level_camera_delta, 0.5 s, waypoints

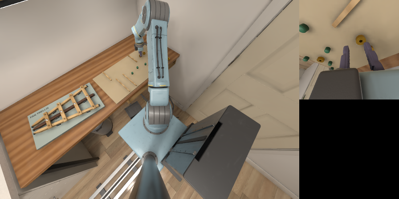R -78 609 731, 0 100 0, -29 0 96, 33. Base. Camera 1546, 0 90 44, 100 0 0

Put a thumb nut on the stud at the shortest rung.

R499503509500499500500 B500500500
